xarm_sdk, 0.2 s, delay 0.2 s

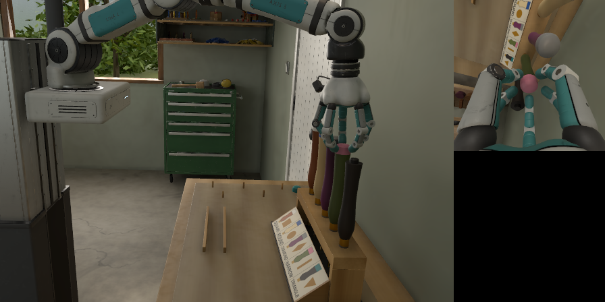R 748 -275 1202, 9 2 -100, 84 -53 7, 46, tips 0 -31 146, 29 -10 146, 19 25 146, -18 25 146, -29 -10 146. Base. Camera 469 -1127 1418, 2 96 -27, 100 -1 3
arm.set_servo_cartesian([747.8, -275.3, 1202.5, 176.0, -3.7, 58.1])
arm.set_gripper_position(245)
arm.move_thumb(0.0, -30.6, 146.3)
arm.move_index(29.4, -9.7, 146.5)
arm.move_middle(18.6, 25.0, 146.3)
arm.move_ring(-18.1, 24.7, 146.4)
arm.move_little(-29.3, -9.5, 146.4)
base.move(0.0, 0.0, 0.0)

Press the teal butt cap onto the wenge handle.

arm.set_servo_cartesian([748.0, -276.5, 1245.7, 176.0, -3.7, 58.1])
arm.set_gripper_position(246)
arm.move_thumb(0.0, -30.9, 146.3)
arm.move_index(29.5, -9.6, 146.6)
arm.move_middle(18.7, 25.4, 146.5)
arm.move_ring(-18.8, 25.1, 146.3)
arm.move_little(-29.1, -9.6, 146.4)
base.move(-0.1, -0.2, 0.0)
